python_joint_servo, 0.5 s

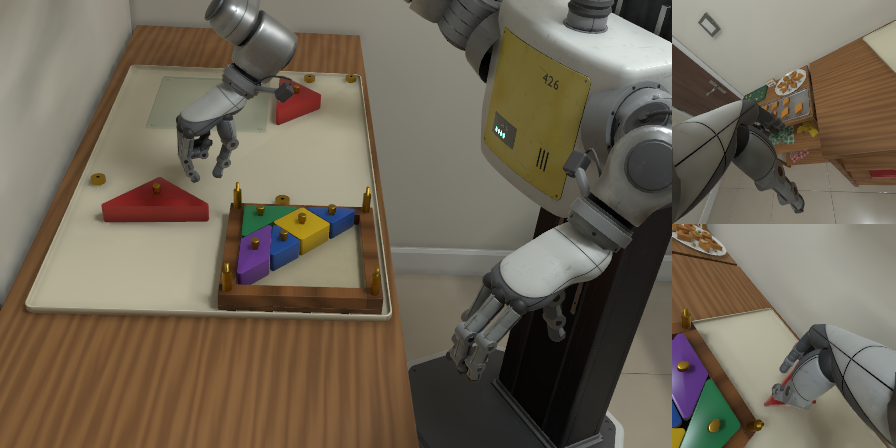R joints 107 67 -104 111 -111 55 -103, 611 -191 123, 2 0 -100, 100 -1 2, 10, tips 16 33 133, 17 70 135, 7 47 79, -11 44 71. L joints 50 121 -44 141 84 -49 53, 472 423 234, 0 0 -100, -100 0 0, 104, tips 9 10 133, 25 -112 135, 6 -113 135, -11 -113 131. Torso joints 626. Base. Camera 943 894 810, -39 -72 -57, -90 43 6
right.servo_j([1.863, 1.171, -1.824, 1.942, -1.942, 0.954, -1.794])
right.gripper.move(0.010)
right.move_thumb(0.016, 0.033, 0.133)
right.move_index(0.017, 0.070, 0.135)
right.move_middle(0.007, 0.047, 0.079)
right.move_ring(-0.011, 0.044, 0.071)
left.servo_j([0.868, 2.113, -0.766, 2.459, 1.473, -0.863, 0.921])
left.gripper.move(0.104)
left.move_thumb(0.009, 0.010, 0.133)
left.move_index(0.025, -0.112, 0.135)
left.move_middle(0.006, -0.113, 0.135)
left.move_ring(-0.011, -0.113, 0.131)
torso.move(0.626)
base.move(0.000, 0.000, 0.000)

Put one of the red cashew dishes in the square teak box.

right.servo_j([1.822, 1.153, -1.877, 1.740, -1.918, 1.052, -1.652])
right.gripper.move(0.013)
right.move_thumb(0.015, 0.030, 0.134)
right.move_index(0.016, 0.072, 0.136)
right.move_ring(-0.011, 0.043, 0.071)
left.servo_j([0.867, 2.113, -0.766, 2.460, 1.471, -0.863, 0.922])
